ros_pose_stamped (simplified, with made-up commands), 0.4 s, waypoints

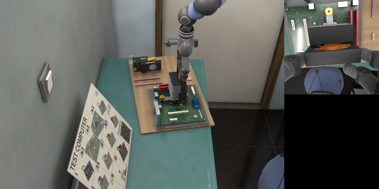R 780 13 1009, 1 -2 -100, 7 -100 2, 74, tips 0 -53 176, 15 54 178, -15 32 177. Base. Camera 830 1218 1939, 8 -74 -67, -100 -9 -3
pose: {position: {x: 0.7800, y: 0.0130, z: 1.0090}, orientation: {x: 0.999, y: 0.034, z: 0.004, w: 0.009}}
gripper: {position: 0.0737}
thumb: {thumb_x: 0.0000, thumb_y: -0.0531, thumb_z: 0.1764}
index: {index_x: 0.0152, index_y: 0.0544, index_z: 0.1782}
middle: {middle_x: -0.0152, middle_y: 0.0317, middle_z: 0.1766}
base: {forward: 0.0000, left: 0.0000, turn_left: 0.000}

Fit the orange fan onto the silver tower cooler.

pose: {position: {x: 0.7800, y: 0.0127, z: 1.0008}, orientation: {x: 0.999, y: 0.033, z: 0.004, w: 0.009}}
gripper: {position: 0.0593}
thumb: {thumb_x: 0.0000, thumb_y: -0.0368, thumb_z: 0.1748}
index: {index_x: 0.0152, index_y: 0.0328, index_z: 0.1763}
middle: {middle_x: -0.0152, middle_y: 0.0313, middle_z: 0.1765}
base: {forward: -0.0001, left: -0.0001, turn_left: 0.000}
